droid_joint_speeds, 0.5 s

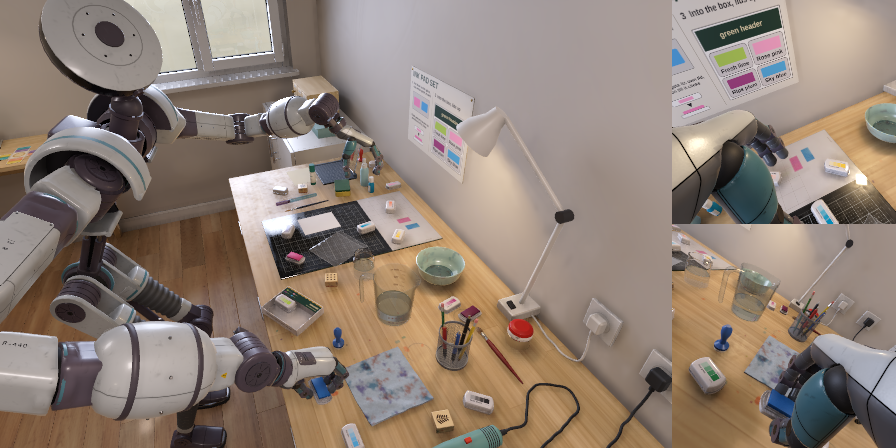R joints 68 99 -75 119 69 -17 17, 519 -502 89, 6 7 -100, 96 28 8, 30, tips 22 34 153, 34 84 155, 9 85 154. L joints 71 51 -38 111 52 -77 56, 753 238 227, -1 -30 -95, -99 -13 5, 85, tips 21 -5 153, 33 -110 155, 9 -111 155. Torso joints 454. Base. Camera 527 -1075 935, 8 82 -57, 99 -13 -5

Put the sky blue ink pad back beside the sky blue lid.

[-0.08, -0.14, -0.09, -0.14, -0.32, -0.02, 0.18, 0.88, 0.000, 0.000, 0.000, 0.000, 0.000, 0.000, 0.000, 0.000, 0.000, 0.07, 0.13, -0.13, -0.12, -0.29, -0.12, -0.16, 0.29, 0.000, 0.000, 0.000, 0.000, 0.000, 0.000, 0.000, 0.000, 0.000, 0.002, 0.000, 0.000, 0.000]
